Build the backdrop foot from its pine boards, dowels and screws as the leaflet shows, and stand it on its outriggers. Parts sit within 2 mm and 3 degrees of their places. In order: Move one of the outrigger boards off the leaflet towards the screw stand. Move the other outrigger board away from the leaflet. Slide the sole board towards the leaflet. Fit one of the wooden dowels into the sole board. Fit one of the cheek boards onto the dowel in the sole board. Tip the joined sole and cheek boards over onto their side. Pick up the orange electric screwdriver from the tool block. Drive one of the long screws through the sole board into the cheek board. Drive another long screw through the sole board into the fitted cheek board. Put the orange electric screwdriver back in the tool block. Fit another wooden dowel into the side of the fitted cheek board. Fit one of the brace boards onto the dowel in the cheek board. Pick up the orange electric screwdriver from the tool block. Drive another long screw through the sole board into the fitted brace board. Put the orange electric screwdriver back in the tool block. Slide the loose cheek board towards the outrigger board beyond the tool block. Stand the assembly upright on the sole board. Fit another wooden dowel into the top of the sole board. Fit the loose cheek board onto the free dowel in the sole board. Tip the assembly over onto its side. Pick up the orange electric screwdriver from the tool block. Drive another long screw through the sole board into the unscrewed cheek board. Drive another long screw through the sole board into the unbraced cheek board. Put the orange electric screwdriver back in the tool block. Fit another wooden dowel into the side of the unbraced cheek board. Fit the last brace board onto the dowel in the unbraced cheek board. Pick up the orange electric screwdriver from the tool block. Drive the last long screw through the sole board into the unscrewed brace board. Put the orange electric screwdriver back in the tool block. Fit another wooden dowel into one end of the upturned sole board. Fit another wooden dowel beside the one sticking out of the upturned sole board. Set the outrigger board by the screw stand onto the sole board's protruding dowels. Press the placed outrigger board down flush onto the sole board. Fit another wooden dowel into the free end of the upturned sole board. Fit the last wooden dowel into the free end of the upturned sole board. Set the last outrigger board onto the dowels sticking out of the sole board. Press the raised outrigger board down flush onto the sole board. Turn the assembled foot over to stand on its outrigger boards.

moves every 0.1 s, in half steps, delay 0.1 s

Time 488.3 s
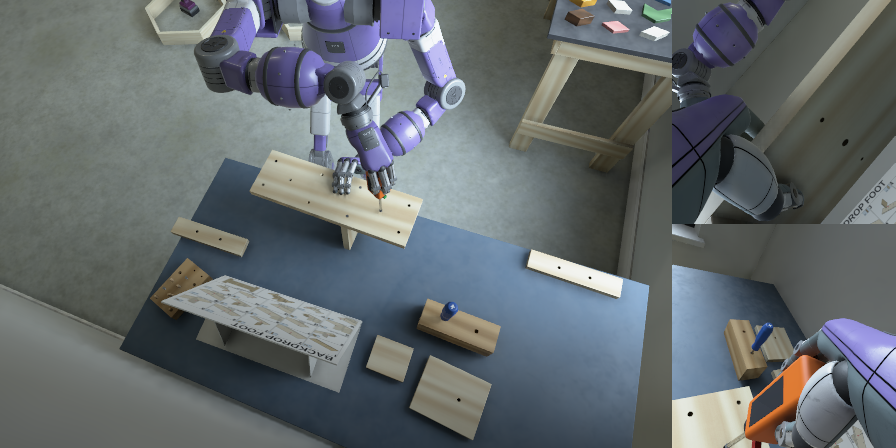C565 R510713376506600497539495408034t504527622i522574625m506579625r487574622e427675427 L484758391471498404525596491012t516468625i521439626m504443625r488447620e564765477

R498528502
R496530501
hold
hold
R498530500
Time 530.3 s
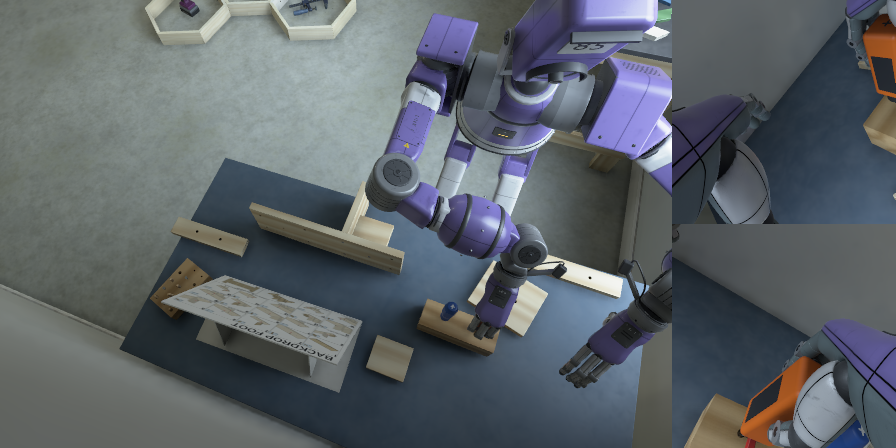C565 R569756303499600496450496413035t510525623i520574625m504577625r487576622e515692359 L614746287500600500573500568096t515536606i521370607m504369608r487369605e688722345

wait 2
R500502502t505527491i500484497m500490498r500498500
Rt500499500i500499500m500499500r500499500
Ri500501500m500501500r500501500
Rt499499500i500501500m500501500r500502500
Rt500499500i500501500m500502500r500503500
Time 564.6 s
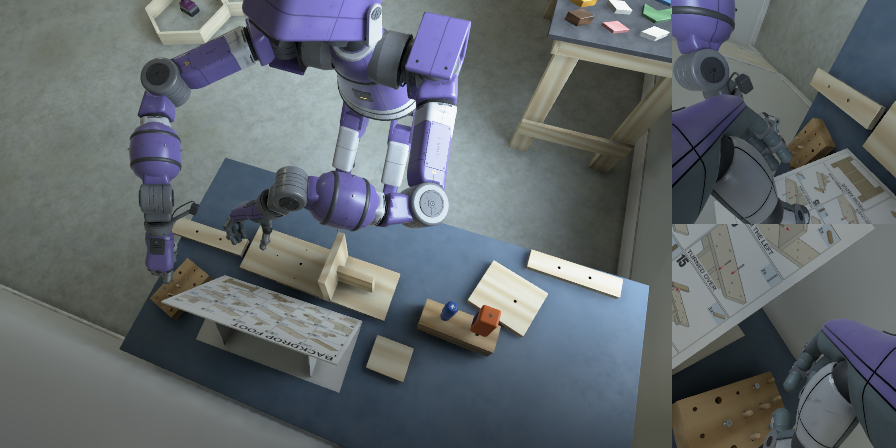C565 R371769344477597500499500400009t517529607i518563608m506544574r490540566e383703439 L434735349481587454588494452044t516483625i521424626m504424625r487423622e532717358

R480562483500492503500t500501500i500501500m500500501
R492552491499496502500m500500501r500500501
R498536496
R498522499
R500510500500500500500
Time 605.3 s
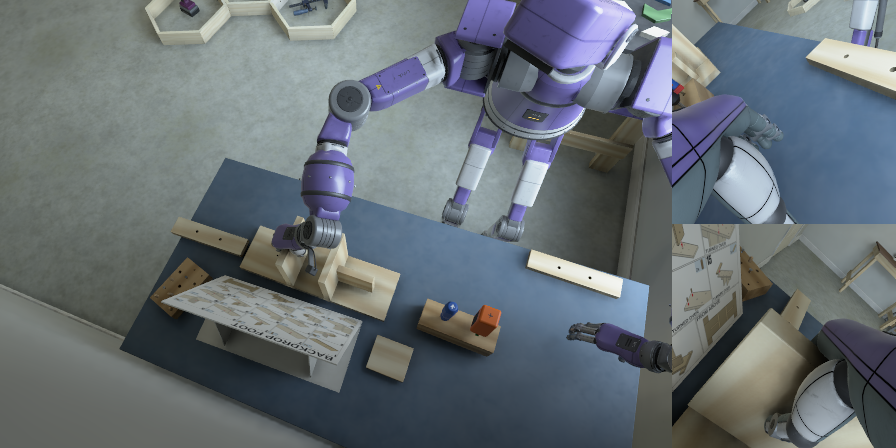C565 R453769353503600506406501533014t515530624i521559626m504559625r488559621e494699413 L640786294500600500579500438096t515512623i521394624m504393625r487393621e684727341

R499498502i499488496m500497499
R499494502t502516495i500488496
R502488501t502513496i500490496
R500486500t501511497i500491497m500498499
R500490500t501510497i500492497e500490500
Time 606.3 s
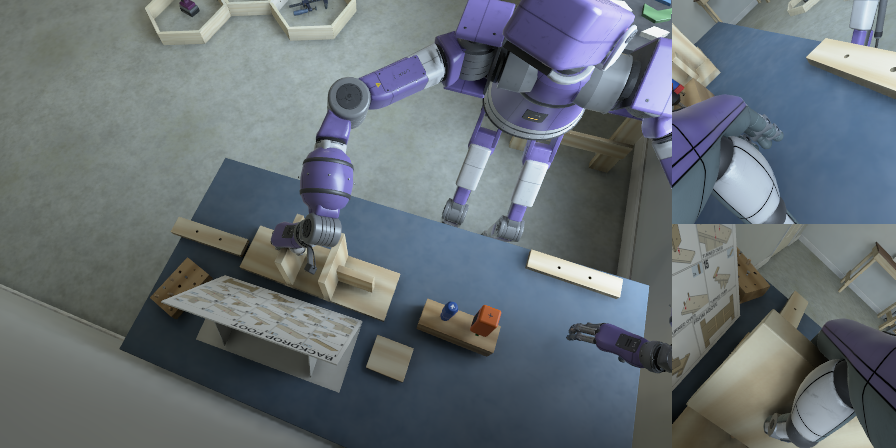C565 R453767354503600506406501533014t516530625i521559626m504560625r488559622e494697413 L640786293500600500579500438096t515512623i521394624m504393625r487393621e684727341

Rt501513496i499489496
R500498500503500500500i499490497
R500498500506502500500t501514496
R502500501507502501500t501515495i499489496m500497498
Rt501515496
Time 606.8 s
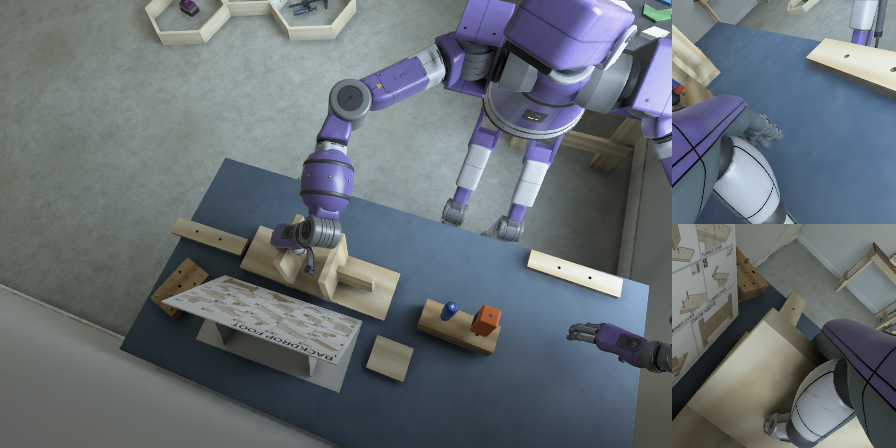C565 R453766354503600509406500534014t516530625i521559626m504559625r488559622e494697412 L640786294500600500579500438096t515512623i521394624m504393625r487393621e684727341

Rt501514496i500490496
Rt501517495i500488496
Rt502520494i500487496m500496499
Rt502522493i499486495m500495498r500498499
R501500498t502521493
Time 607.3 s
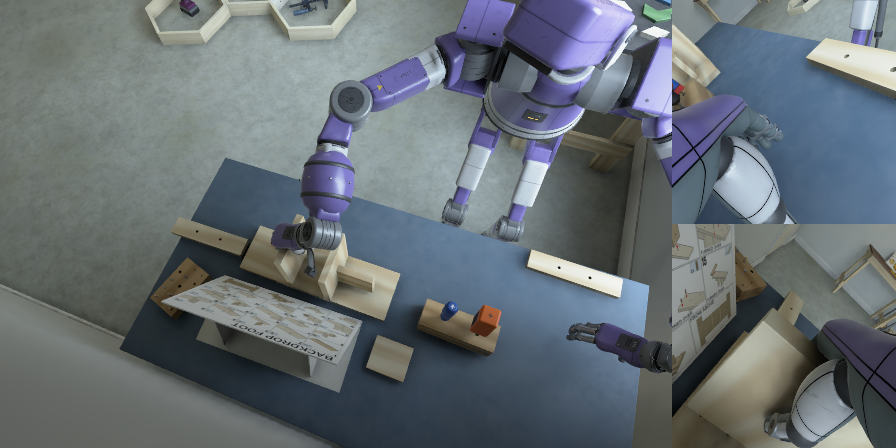C565 R453767354503599510406499534014t516530624i521559626m504559625r488559622e495697411 L640786294500600500579500438096t515512623i521394624m504393625r487393621e684727341

R501502498t501518494i499486495m500496498
R500504500t501516495i499488495r500499500
R498508499502498501500t501515496i499489496m500497499
R498510499t501514496
R500512500t501515496
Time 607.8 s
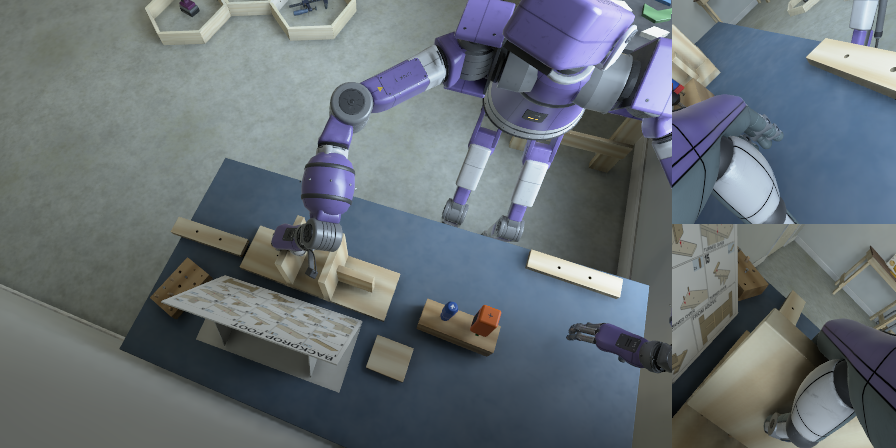C565 R453768354502599510406498533014t516530625i521559626m504559625r488559622e495698410 L640786294500600500579500438096t515512623i521394624m504393625r487393621e684727341

R500508500
R500506500
R502506501
hold
R500504500500500500500
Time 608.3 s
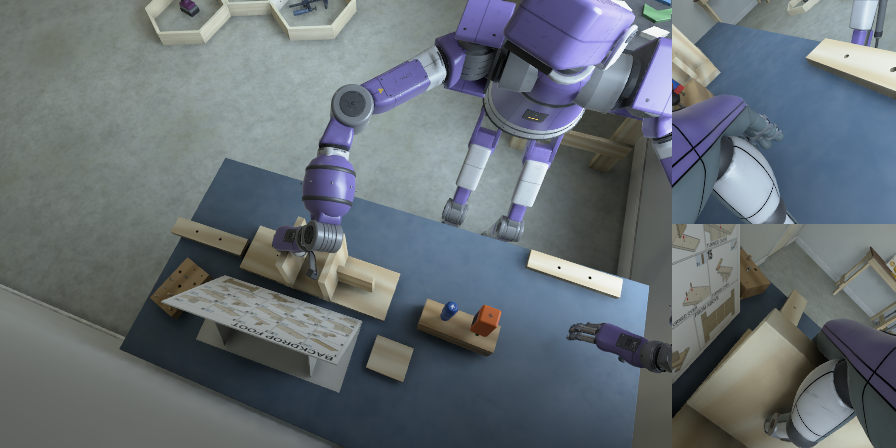C565 R452770354502599510406498533014t515530625i521559626m504559625r488559622e495699410 L640786294500600500579500438096t515512623i521394624m504393625r487393621e684727341

Rt501514496
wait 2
R502506501
R502510501
R500516500
R500520500500498500500
R502522501t501515496
R502520501i500488496
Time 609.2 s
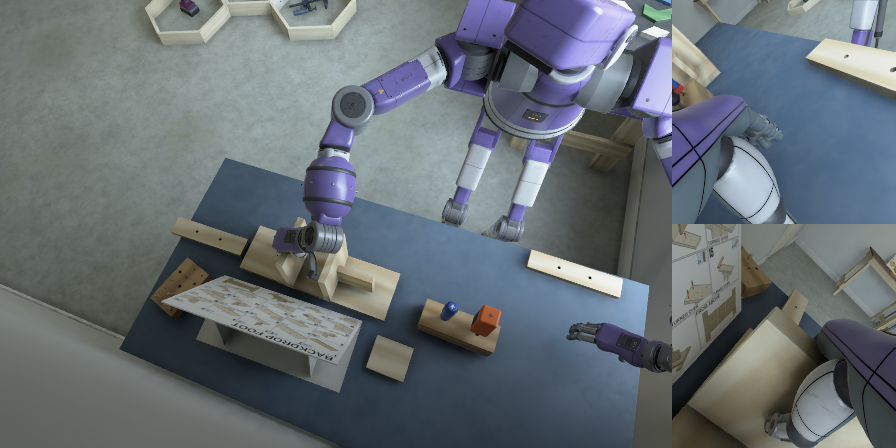C565 R453772354501600510406498533014t515530625i521559626m504559625r488559622e495700410 L640786294500600500579500438096t515512623i521394624m504393625r487393621e684727341

R502518501t501516496
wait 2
Rt501515496i499489496
Rt501514496i499490496m500498499
Rt501513496
Rt501512496i499491497
Rt502515496i499490497
R502514501t502522493i499486495m500496499r500498499
R502516501t503527491i499483494m501494498
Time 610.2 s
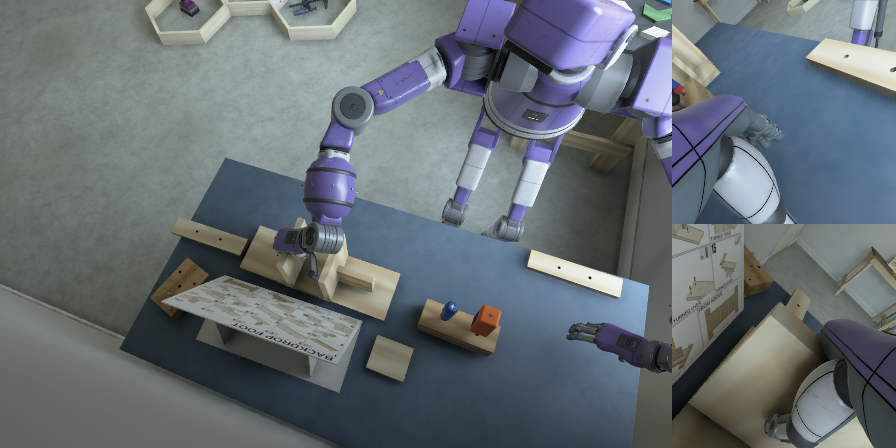C565 R452773354501600509406498533014t515530624i521559626m504559625r488559622e496701410 L640786294500600500579500438096t515512623i521394624m504393625r487393621e684727341

R502520501
R502524501t503525492i500484494m500495498
R502528501t503522492i500486494m500496498
R502532501t502519494i500488495m500497499r500499500
R503532500t501516496i499490497r500498499
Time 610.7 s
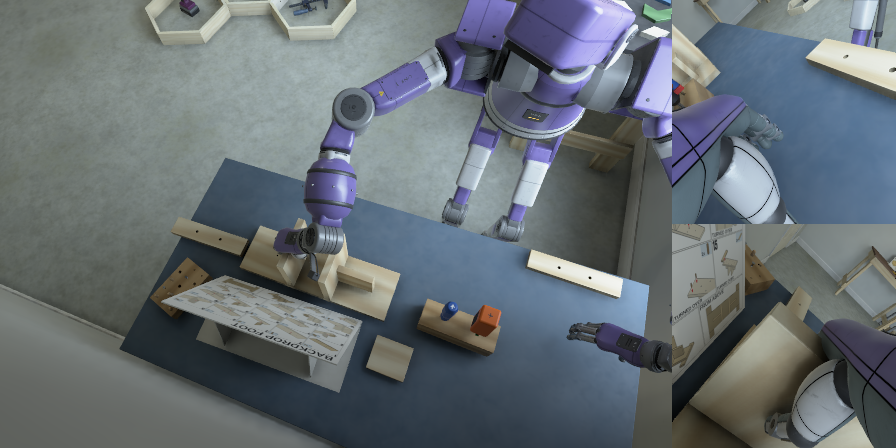C565 R452775354501600509406498533013t515530624i521558626m504559625r488558622e496702409 L640786294500600500579500438096t515512623i521394624m504393625r487393621e684727341

R503530500t502517495i499490497
R502528501t502519494i499488496
Rt502518494i500489496
Rt502517496i500490497
Rt502516496
R503526500t502518495
Rt502516495r500499500
Rt502514496i499492497m500498499
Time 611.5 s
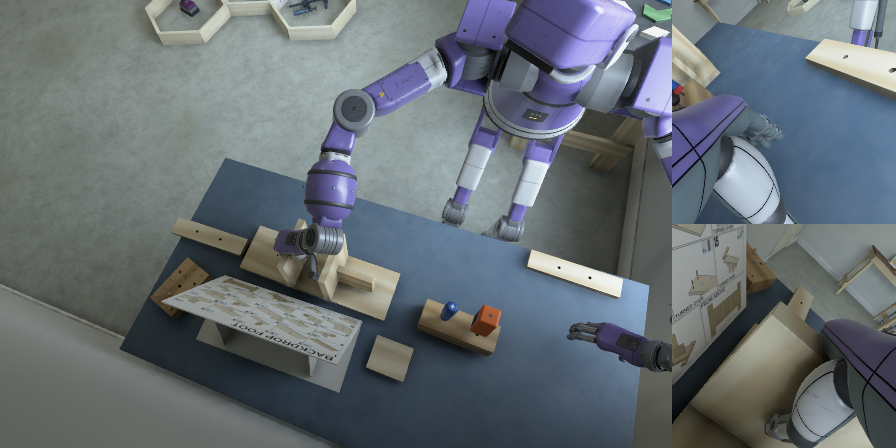C565 R452776354501600508406498533014t514529625i521558626m504559625r487558621e496702409 L640786294500600500579500438096t515512623i521394624m504393625r487393621e684727341

R503524500t501512497i499493497m500499499
R503522500
R504516501t502516496i500491497m500498499
R504510501t503521494i500488496m500496499r501498499
R503504500t503523492i499486495m500495498r501497499
R503502500t502522493
R503500500t501519494i499488496m500496498r500498499
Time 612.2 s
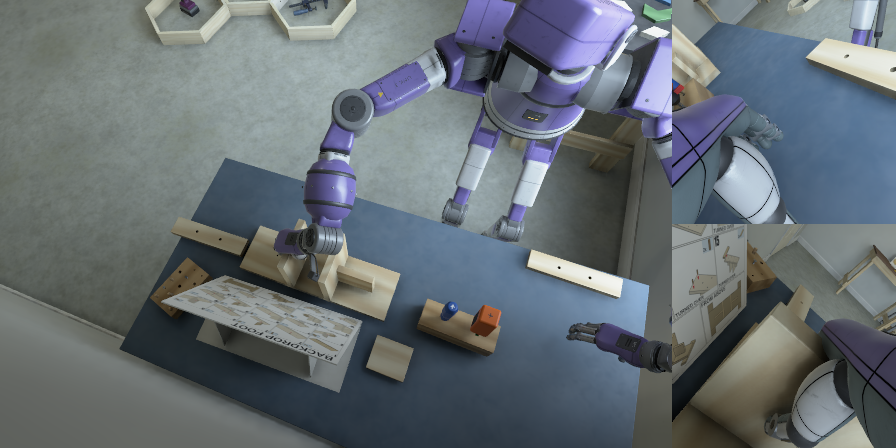C565 R452776354502600509406499533014t515530625i521559626m504559625r488558622e496702410 L640786294500600500579500438096t515512623i521394624m504393625r487393621e684727341

Rt501518495i500489496
Rt501516496i500490497m501497499
Rt501514496i499491497r500499500
Rt500513496i499492497m500498499
R503504500t500506498i500496498m500499499
Rt499500500i501500500m499500500r500500499
R503502500t500499500i500501500m500501500r500501500
Rt500499500i500501500m500502500r500502500
Rt500498500i500502500m500502500r500503500
Rt500498500i500503500m500503500r500503500
R501504498t500494499i500510499m500508500r500509500
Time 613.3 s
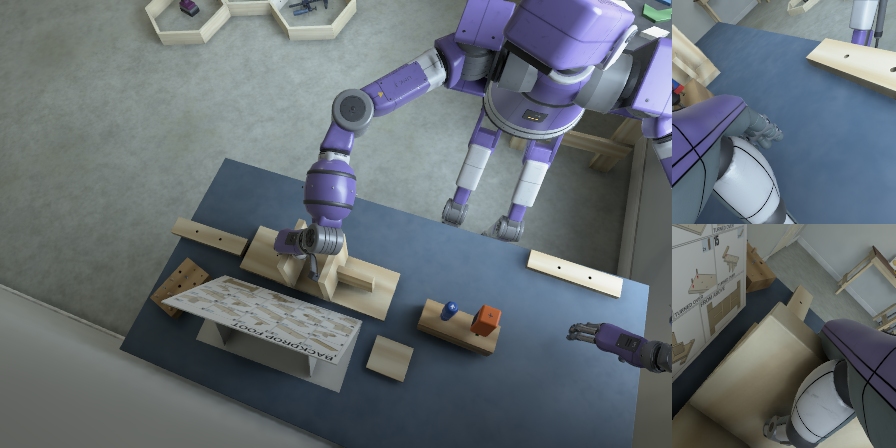C565 R452775354502600510406498533020t515527625i522561626m504561625r488561621e496702410 L640786294500600500579500438096t515512623i521394624m504393625r487393621e684727341

Rt500490499i500514499m500513500r500513500
Ri500512500m500512501r500513500
Rt500495500m500508500
hold
Rm500501500
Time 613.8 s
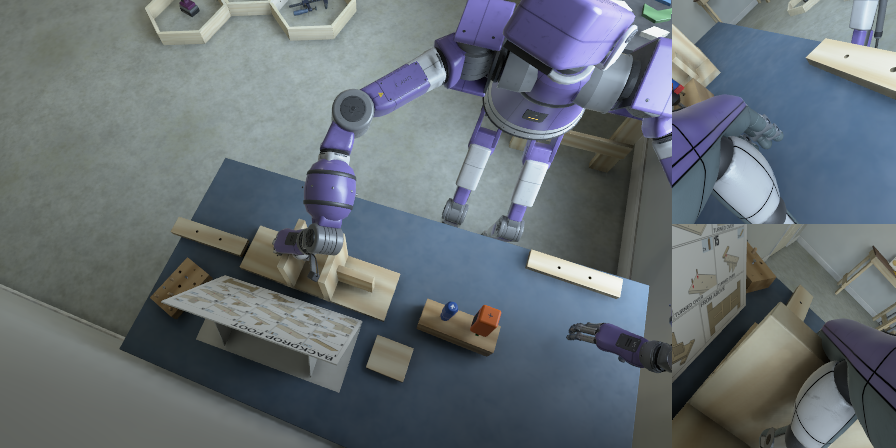C565 R452775354502600510406498533044t515517624i522576626m504576625r488576622e496702409 L640786294500600500579500438096t515512623i521394624m504393625r487393621e684727341

hold
hold
R501496498e501490496
R503482497
R502462494
R500440494
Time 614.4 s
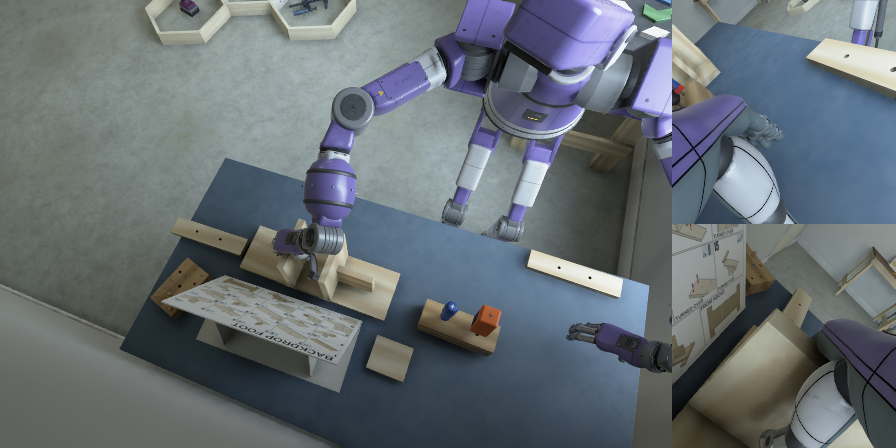C565 R453771353501599510405498532044t515517624i522576626m504576625r488576622e496699409 L640786293500600500579500438096t515512623i521394624m504393625r487393621e684727341

R498428493
R498424493
R500436494
R498452496
R498476499
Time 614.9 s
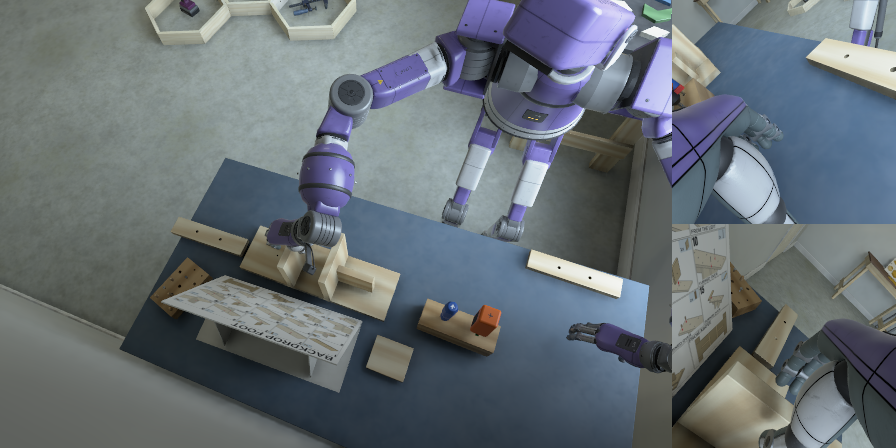C565 R452753351501599510405498532044t515517624i522576626m504576625r488576622e495692411 L640786294500600500579500438096t515512623i521394624m504393625r487393621e684727341

R498490499
hold
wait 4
R500502500
hold
R500502500
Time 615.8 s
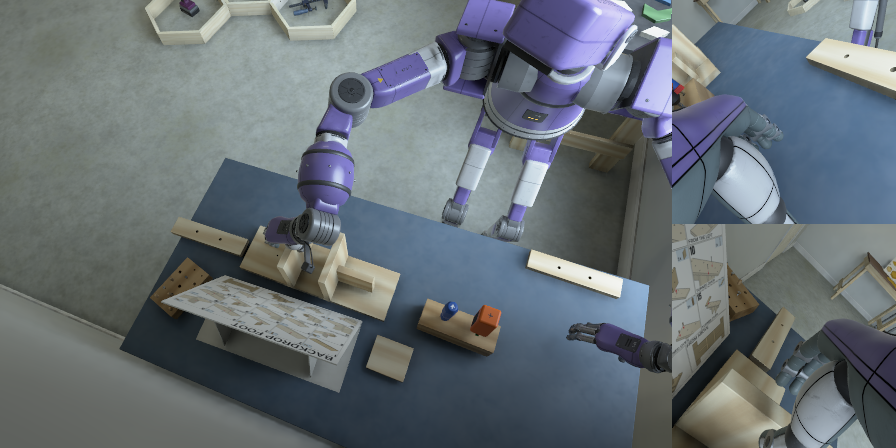C565 R452752351501599510405498532044t515517624i522576626m504576625r488576622e495692411 L640786294500600500579500438096t515512623i521394624m504393625r487393621e684727341

hold
hold
L505492512
L512482529
L521468549
L528456566
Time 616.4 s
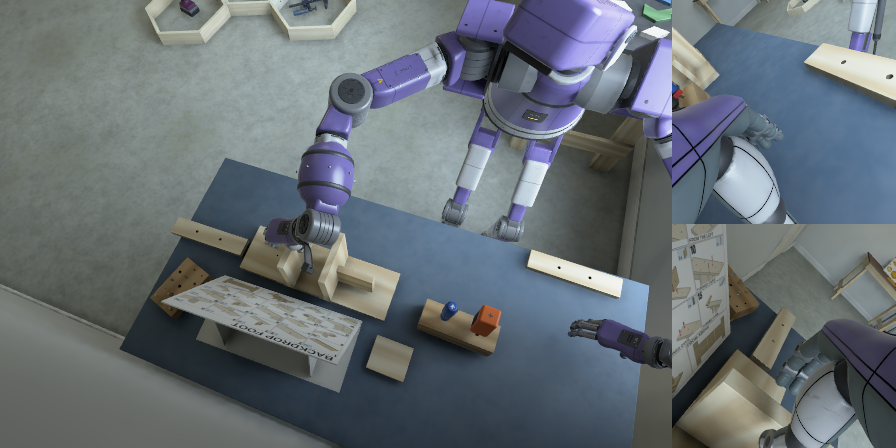C565 R452752351501599510405498532044t515517624i522576626m504576625r488576622e495692411 L641784296500600500579500438096t515512623i521394624m504393625r487393621e689726343

L531452574
L528454572
L523464556
L516476537
L507488516
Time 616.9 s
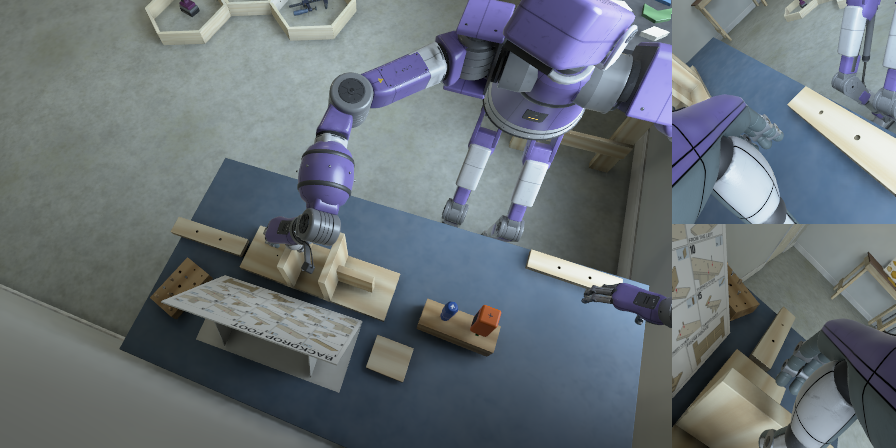C565 R452752351501599510405498532044t515517624i522576626m504576625r488576622e495692411 L648773314500600499579499438096t515512623i521394624m504393625r487393621e709719355

hold
hold
R497488500
R492472503e500480503
R485448508
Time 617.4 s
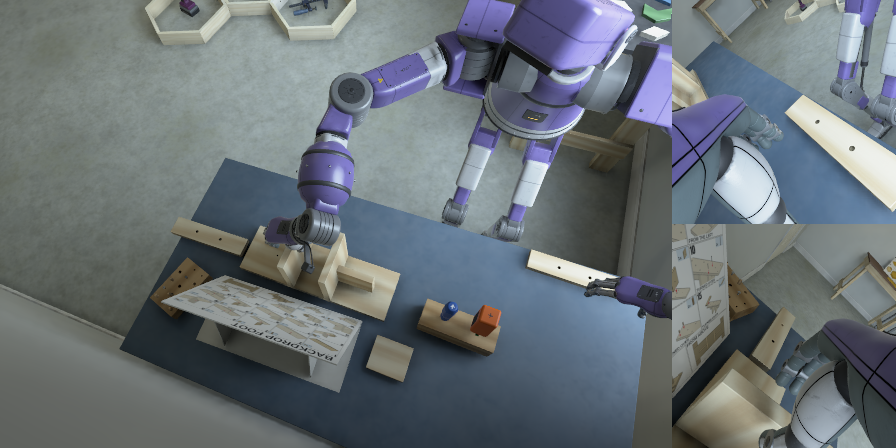C565 R452751351501599510405498532044t515517624i522576626m504576625r488576622e495690411 L649771316500600500579500438096t515512623i521394624m504393625r487393621e710718356

R478430510
R471426512
R464430514
R452452519
R441478523
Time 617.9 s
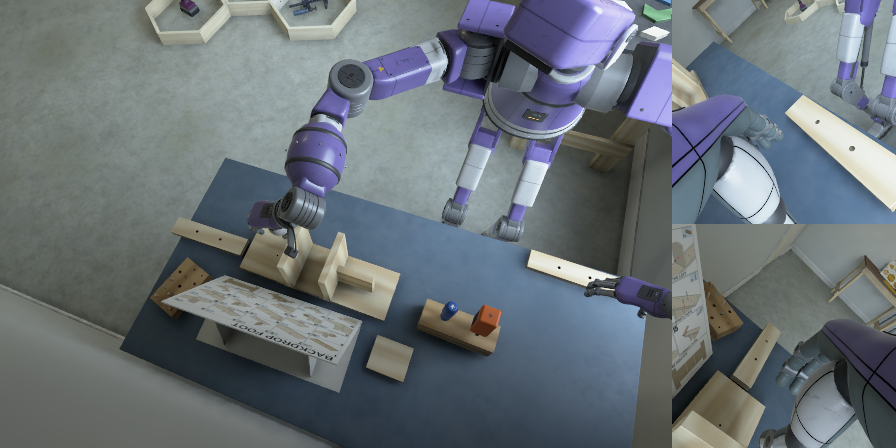C565 R445734354502599510405498532044t515517624i522576626m504576625r488576622e495684413 L649771317500600500579500438096t515512623i521394624m504393625r487393621e710718356

R439508524
R444528523
R460532516
R477524509
R489512504
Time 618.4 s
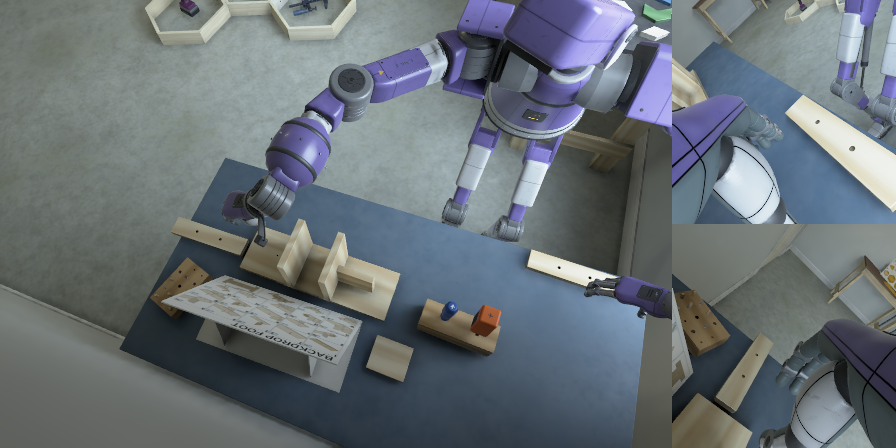C565 R431736360502599510405499532044t515517624i522576626m504576625r488576622e495687411 L649771317500600500579500438096t515512623i521394624m504393625r487393621e710718356

hold
R500500500
hold
hold
B499497498
B499492494
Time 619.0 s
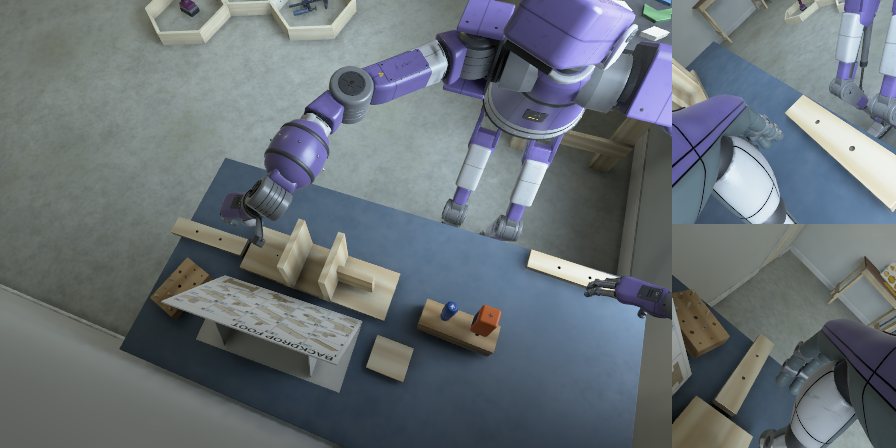C565 R429737361501599510405498533044t515517624i522576626m504576625r488576622e495688411 L649771317500600500579500438096t515512623i521394624m504393625r487393621e710718356

L497500503 B498486489
B496481484
B495476481
B495472478
B494468475
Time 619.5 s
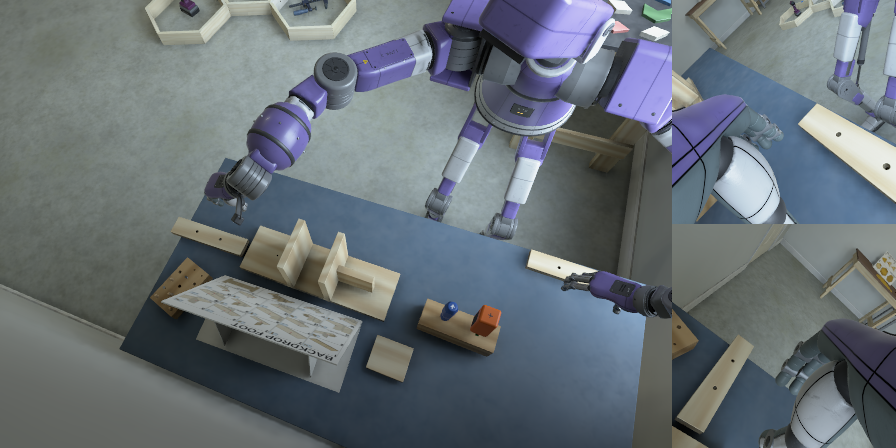C565 R415737380502599510408498539044t515517624i522576626m504576625r488576622e484688426 L632771321500600500575500433096t515512623i521394624m504393625r487393621e695718357

B494467474
B494466473
B493466473
B493466473
B494468474
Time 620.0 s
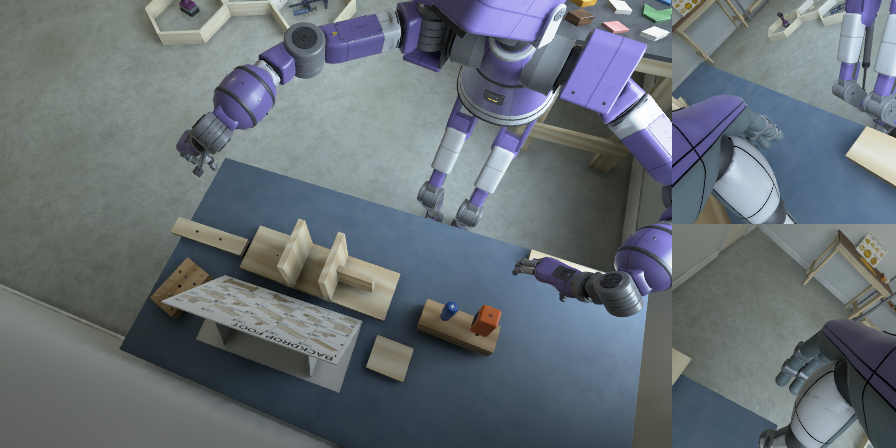C565 R396737409503599510412498547044t515517624i522576626m504576625r488576622e470688446 L606771330500600500568500427096t515512623i521394624m504393625r487393621e675718359

B495469475
B495473479
B496478483
L504500497500500500500 B497483486
B498488490
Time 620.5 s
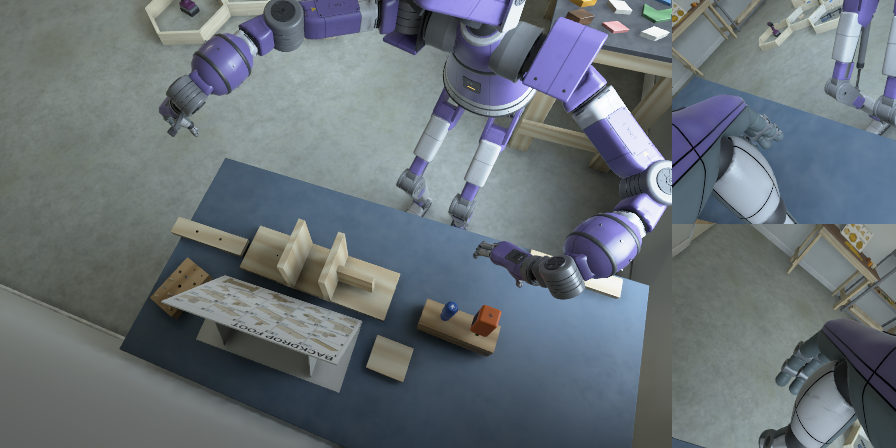C565 R381737436504599509416498554044t515517624i522576626m504576625r488576622e458688467 L584771340500600500562500421096t515512623i521394624m504393625r487393621e654718363

B499494495
hold
hold
R511492487500496500500
R519484476502494501500
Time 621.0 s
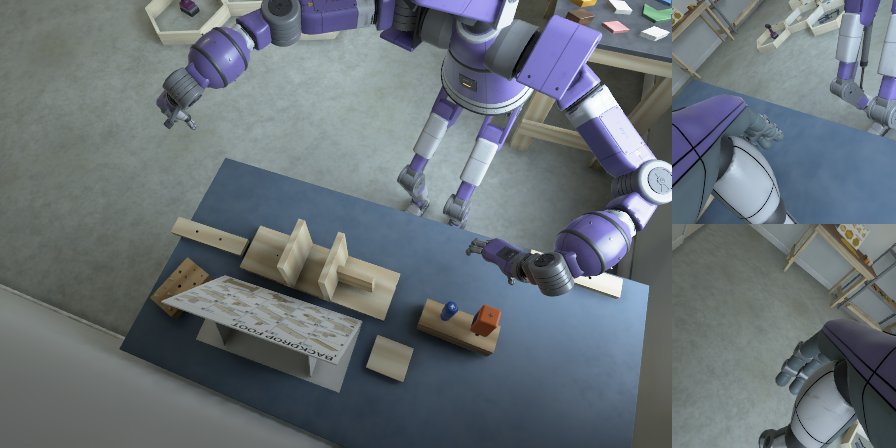C565 R380737439504599509416498554044t515517624i522576626m504576625r488576622e456688472 L581771342500600500561500420096t515512623i521394624m504393625r487393621e650718364

R531472459501488503500
R545462440503482504500
R553456432503482504500
R556454427503480504500
R554456431504480502500e507474481
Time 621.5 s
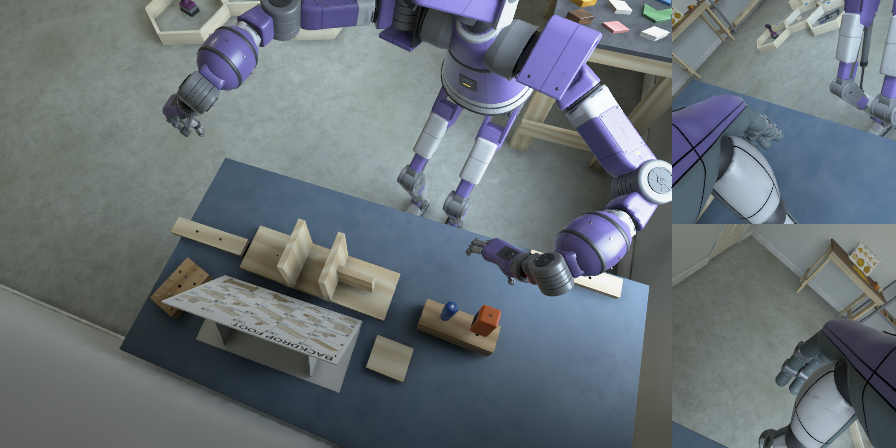C565 R390728425499599512410494542044t515517624i522576626m504576625r488576622e456684472 L581771342500600500561500420096t515512623i521394624m504393625r487393621e650718364

R555456429502478501500e511472477
R555456429501478503500e510472469
R555456429503480504500e514478467
R554452431503480504500e516474459
R555456429503480504500e519474456
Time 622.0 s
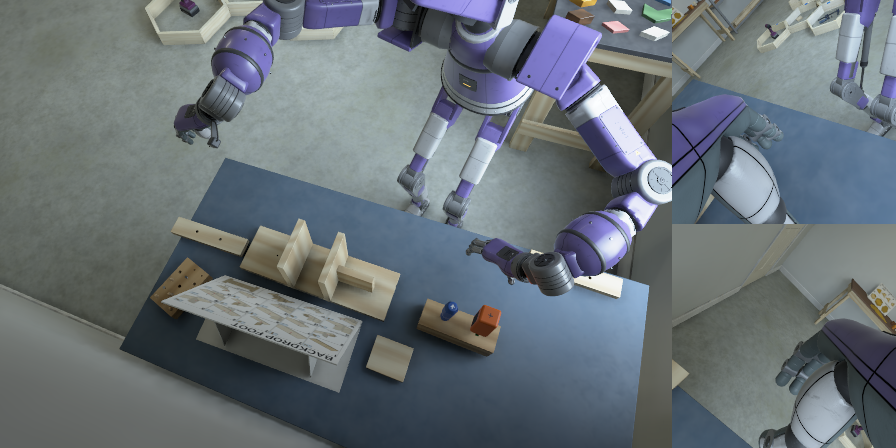C565 R407714404493599513403490521044t515517624i522576626m504576625r488576622e460675463 L581771342500600500561500420096t515512623i521394624m504393625r487393621e650718364

R554458431503480504500
R554454431503480504500
R552456430503480504500
R552456430501478503500
R553460432503476504500
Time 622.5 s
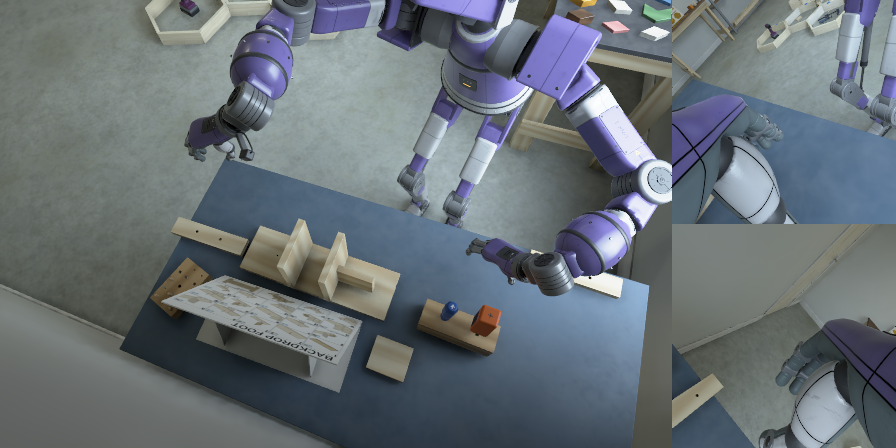C565 R421701384487598514401486501044t515517624i522576626m504576625r488576622e467670451 L581771342500600500561500420096t515512623i521394624m504393625r487393621e650718364

R553466437505472504500e529480468
R551480445504464506500e516482486
R550494453505456509500e502488505
R546504460505450509500
R544508464505448507500
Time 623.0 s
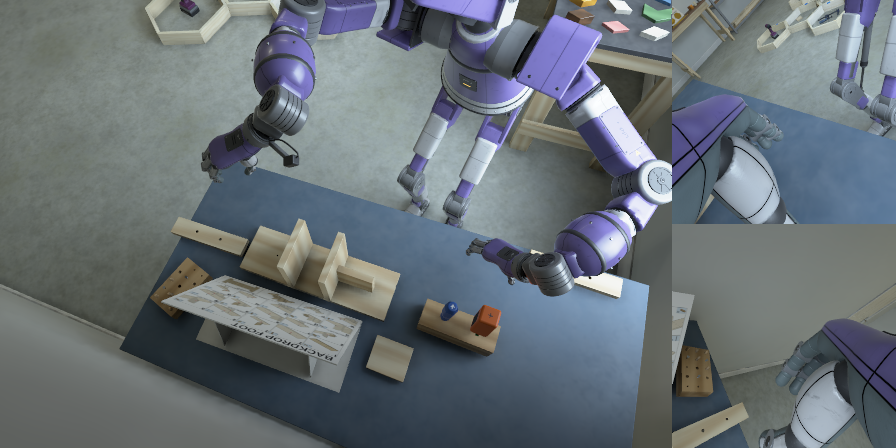C565 R435697369475596512409480465044t515517624i522576626m504576625r488576622e470666448 L581771342500600500561500420096t515512623i521394624m504393625r487393621e650718364

R545510462507448508500
R545508462506448510500
R544508464505448509500
R546508465505448507500e494502508
R544508464507446508500e496500509
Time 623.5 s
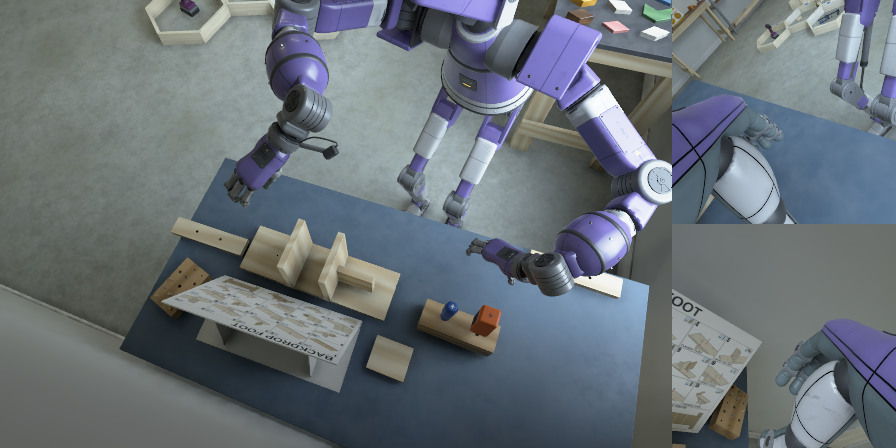C565 R446699359464593503435477427044t515517624i522576626m504576625r488576622e468668450 L581771342500600500561500420096t515512623i521394624m504393625r487393621e650718364

R545508462506446510500
R545510462506448510500
R544510464506448510500
R544508464505446507500
R544508464505446507500
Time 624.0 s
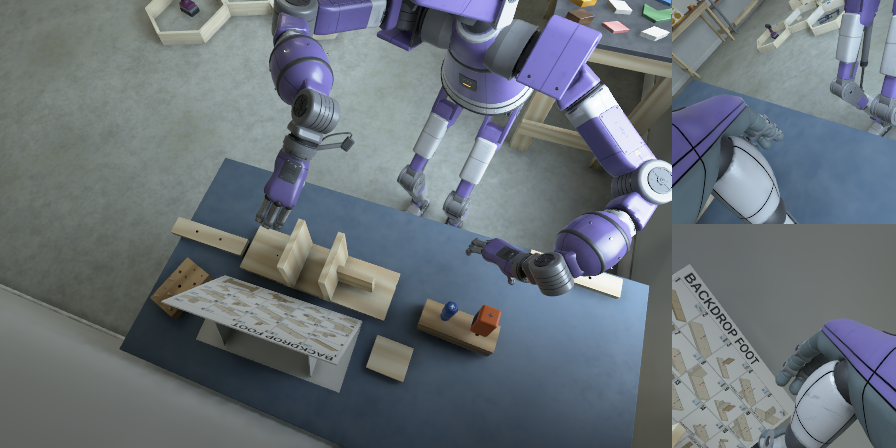C565 R459701347457590487487480403044t515517624i522576626m504576625r488576622e467670450 L581771342500600500561500420096t515512623i521394624m504393625r487393621e650718364

R544508464506446510500e504508487
R544508464506446510500
R542508465506448510500
R543510463506448510500
R543508463506446510500
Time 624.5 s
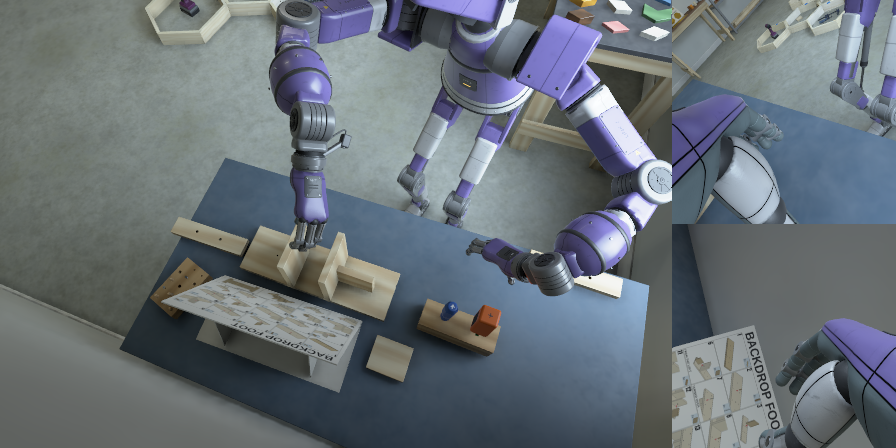C565 R471703337460587472537487408044t515517624i522576626m504576625r488576622e469674444 L581771342500600500561500420096t515512623i521394624m504393625r487393621e650718364

R543510463506446510500
R536516471506450510500
R532526480505450509500
R519548498505458507500
R506570519505464507500e488538507
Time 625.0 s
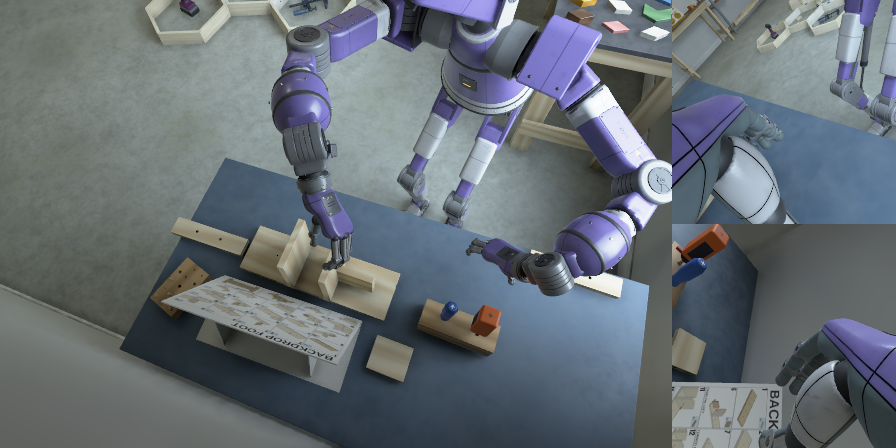C565 R481710330469586460575496434044t515517624i522576626m504576625r488576622e474683435 L581771342500600500561500420096t515512623i521394624m504393625r487393621e650718364

R498584532504468506500
R495588538502472505500
R494592539505474504500
R497590538505474504500
R497590538505472504500e487544522
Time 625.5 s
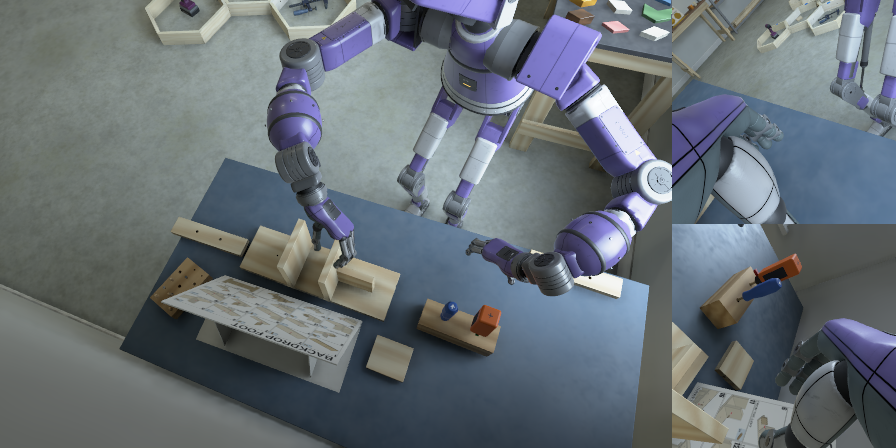C565 R481735340477586455591503458044t515517624i522576626m504576625r488576622e467697442 L581771342500600500561500420096t515512623i521394624m504393625r487393621e650718364

R494584535505474504500
R497560525503482504500
R498540517501488503500
R498520508
hold
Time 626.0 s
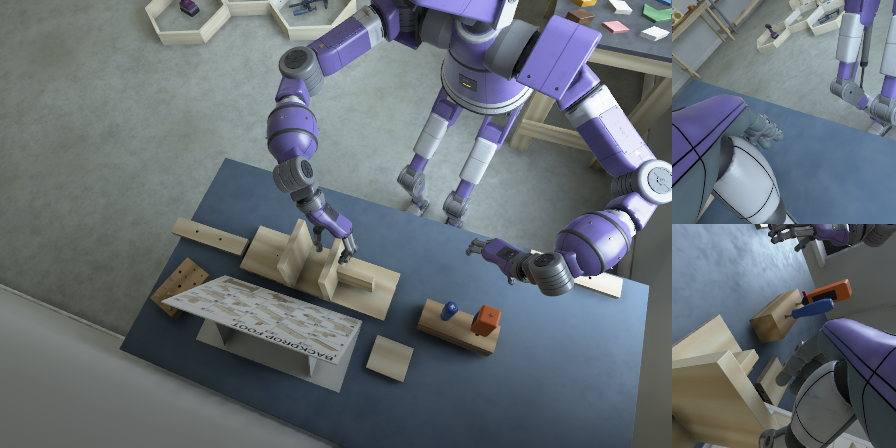C565 R480749346481586453596506472044t515517624i522576626m504576625r488576622e466705445 L581771342500600500561500420096t515512623i521394624m504393625r487393621e650718364

hold
hold
hold
R499500502
R499498502
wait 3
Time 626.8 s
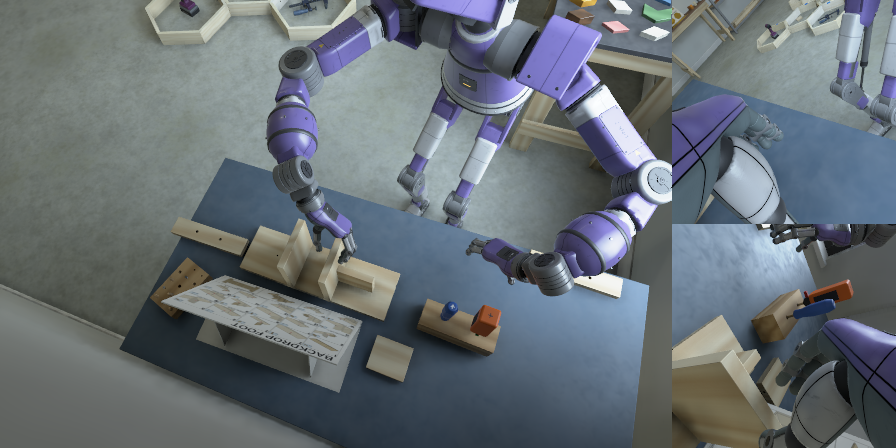C565 R480749346481586453596506472044t515517624i522576626m504576625r488576622e466705445 L581771342500600500561500420096t515512623i521394624m504393625r487393621e650718364

R497510496
R495520491
R494532481
R490542475
R491544478
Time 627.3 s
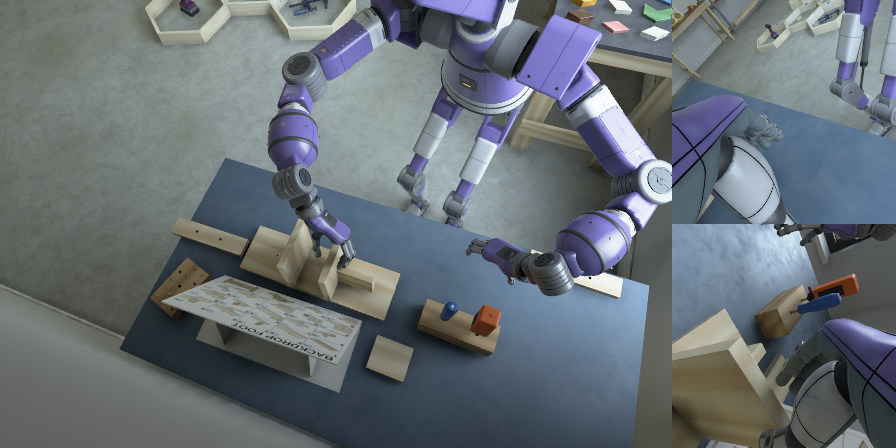C565 R479755343481587454596506472044t515517624i522576626m504576625r488576622e468707443 L581771342500600500561500420096t515512623i521394624m504393625r487393621e650718364

R492538480
R494526486
R497514492
R499506497
hold
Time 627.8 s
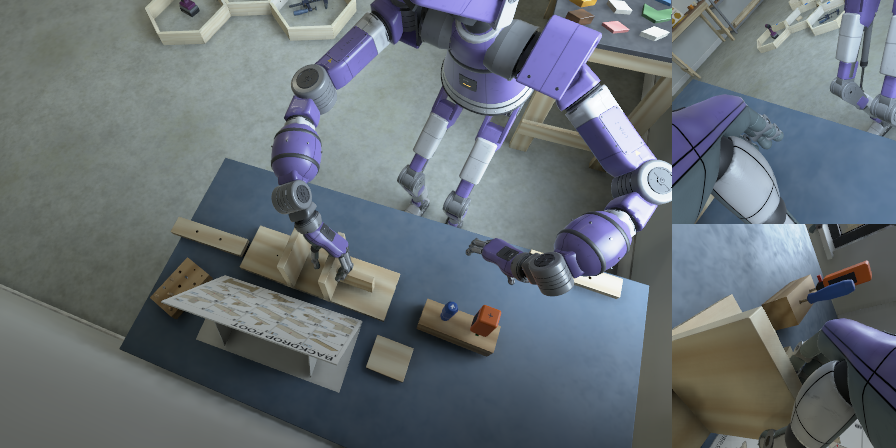C565 R477762339481587454596506472044t515517624i522576626m504576625r488576622e473711437 L581771342500600500561500420096t515512623i521394624m504393625r487393621e650718364

hold
Rt500505500i499494500m500495500r500495500
hold
Rt500505500i500493500m500495500r500495500
Rt500504500i500493500m500495500r500495500
Rt500504500i500493500m500495500r500495500
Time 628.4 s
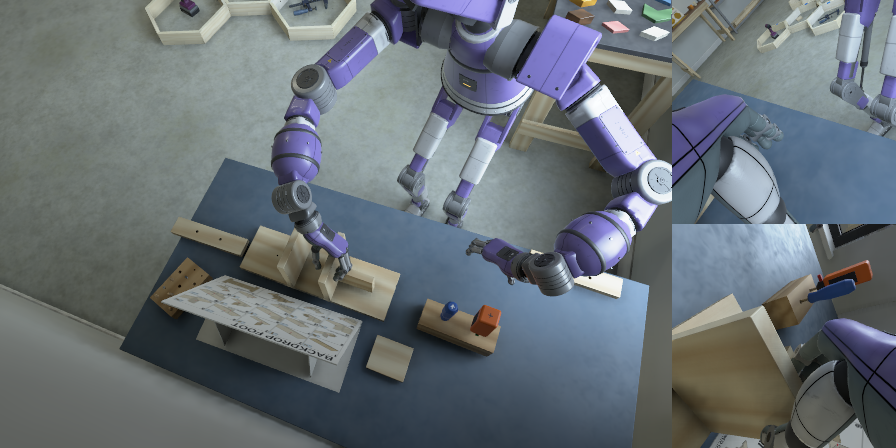C565 R477762339481586453596506472035t515521624i521570626m504571625r488572622e473712437 L581771342500600500561500420096t515512623i521394624m504393625r487393621e650718364

Rt500504500i500493499m500495500r500495500
Rt500504500i500493499m500495500r500495500
Rt500504500i500498499m500495500r500495500
Rt500504500m500495500r500495500
Rt500505500m500494500r500495500
